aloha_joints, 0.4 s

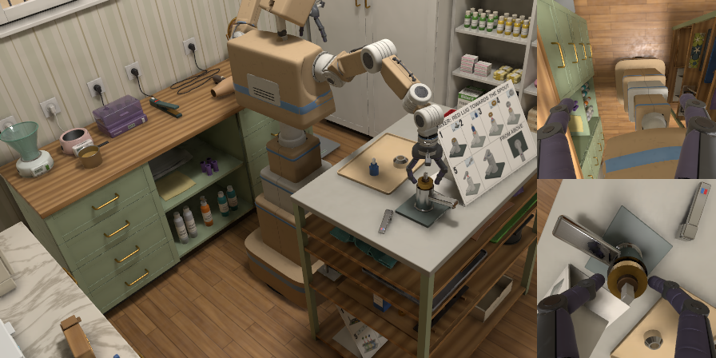R joints 25 128 -116 67 -3 57 -51, -114 -761 975, 0 0 -100, -53 85 0, 53, tips 0 -35 146, 0 35 147. L joints 145 12 -103 98 -83 51 -97, 321 128 1147, 0 0 -100, 0 -100 0, 126, tips 0 75 146, 0 -74 147. Torso joints 477. Base. Camera -1322 -1505 2035, 49 65 -58, 72 -68 -14
[2.525, 0.211, -1.791, 1.702, -1.456, 0.896, -1.700, 1.00, 0.000, 0.075, 0.146, 0.000, -0.074, 0.147, 0.431, 2.238, -2.029, 1.172, -0.060, 1.000, -0.892, 0.42, 0.000, -0.035, 0.146, 0.000, 0.035, 0.147, 0.477, 0.000, 0.000, 0.000]

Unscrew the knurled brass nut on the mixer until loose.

[2.525, 0.211, -1.791, 1.702, -1.456, 0.896, -1.701, 1.00, 0.000, 0.075, 0.146, 0.000, -0.074, 0.147, 0.532, 2.249, -1.901, 1.144, -0.448, 0.972, -0.223, 0.42, 0.000, -0.034, 0.146, 0.000, 0.035, 0.147, 0.477, 0.000, 0.000, 0.000]
